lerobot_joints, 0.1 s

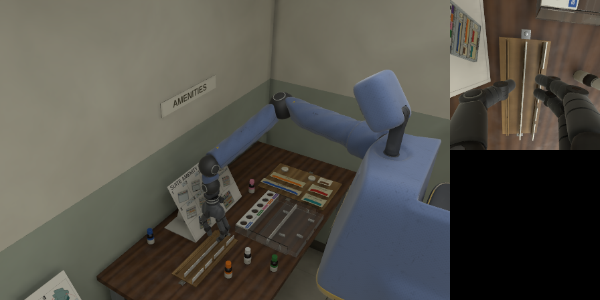R joints 89 24 -112 98 -68 0 -16, 714 -66 77, -7 1 -100, -100 0 7, 36, tips 0 -30 177, 15 29 178, -15 28 178. Torso joints 876. Base. Camera -95 1083 1365, 47 -72 -52, -84 -55 0
{"j1.pos": 89.3, "j2.pos": 24.4, "j3.pos": -112.5, "j4.pos": 98.5, "j5.pos": -68.3, "j6.pos": -0.2, "j7.pos": -16.5, "grip.pos": 24, "thumb_x.pos": 0.0, "thumb_y.pos": -30.3, "thumb_z.pos": 176.8, "index_x.pos": 15.2, "index_y.pos": 28.7, "index_z.pos": 178.5, "middle_x.pos": -15.2, "middle_y.pos": 28.5, "middle_z.pos": 177.9, "t1.pos": 875.8, "forward.pos": 0.0, "left.pos": 0.0, "turn_left.pos": 0.0}

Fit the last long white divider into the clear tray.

{"j1.pos": 88.9, "j2.pos": 23.4, "j3.pos": -112.3, "j4.pos": 97.7, "j5.pos": -68.2, "j6.pos": -0.3, "j7.pos": -16.2, "grip.pos": 17, "thumb_x.pos": 0.0, "thumb_y.pos": -24.3, "thumb_z.pos": 176.8, "index_x.pos": 15.2, "index_y.pos": 22.7, "index_z.pos": 178.5, "middle_x.pos": -15.2, "middle_y.pos": 23.5, "middle_z.pos": 177.9, "t1.pos": 875.8, "forward.pos": 0.0, "left.pos": 0.1, "turn_left.pos": 0.0}
